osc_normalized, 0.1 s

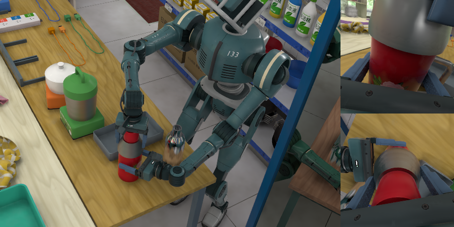R 589 -47 186, 1 0 -100, 49 -87 1, 87. L 589 -53 92, 20 -98 -9, -98 -20 0, 89. Base. Camera 1464 684 1384, -62 -41 -67, -62 78 10

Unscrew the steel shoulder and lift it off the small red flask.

[0.000, 0.000, 0.000, 0.000, 0.000, 0.000, -0.86, 0.000, 0.000, 0.000, 0.000, 0.000, 0.000, -0.47, 0.000, 0.000, 0.000]
